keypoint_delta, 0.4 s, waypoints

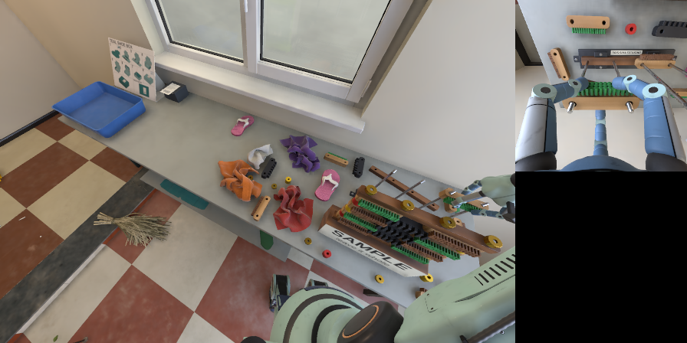R 680 545 228, 2 100 5, -53 -3 85, 48, tips 0 -30 146, 25 13 145, -34 18 147. Base. Camera 774, 0 84 55, 100 0 0

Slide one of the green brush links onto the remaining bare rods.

R494581490503500533519496507t500503499i496500499m512495497 B500500500
